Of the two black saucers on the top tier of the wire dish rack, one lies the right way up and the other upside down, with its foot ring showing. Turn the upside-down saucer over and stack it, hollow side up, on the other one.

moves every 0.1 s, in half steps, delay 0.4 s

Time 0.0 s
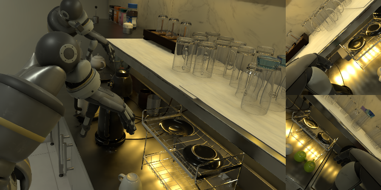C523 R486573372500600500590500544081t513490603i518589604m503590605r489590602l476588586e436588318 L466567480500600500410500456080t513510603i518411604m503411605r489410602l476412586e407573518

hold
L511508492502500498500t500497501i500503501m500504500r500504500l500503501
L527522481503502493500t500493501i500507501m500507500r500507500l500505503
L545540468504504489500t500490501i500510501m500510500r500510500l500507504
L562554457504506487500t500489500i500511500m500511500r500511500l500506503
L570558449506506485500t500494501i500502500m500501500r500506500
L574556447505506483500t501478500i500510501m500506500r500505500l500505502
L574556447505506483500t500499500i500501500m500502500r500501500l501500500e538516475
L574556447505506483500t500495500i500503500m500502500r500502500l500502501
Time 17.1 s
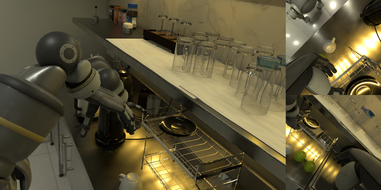C523 R487573372500600500590500544081t513490603i518589604m503590605r489590602l476588586e436588318 L507607455584536542532407516035t513484605i518437605m503437605r490436602l477435592e433586497

hold
hold
hold
hold
hold
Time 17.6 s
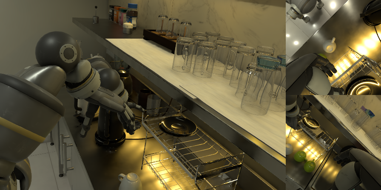C523 R486573371500600500590500544081t513490603i518589604m503590605r489590602l476588586e436588318 L507607455584536542532407516035t513484605i518437605m503437605r490436602l477435592e433586497

hold
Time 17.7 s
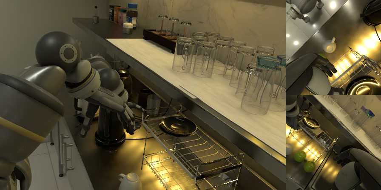C523 R486573371500600500590500544081t513490603i518589604m503590605r489590602l476588586e436588318 L507607455584536542532407516035t513484605i518437605m503437605r490436602l477435592e433586497

hold
hold
hold
hold
hold
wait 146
done
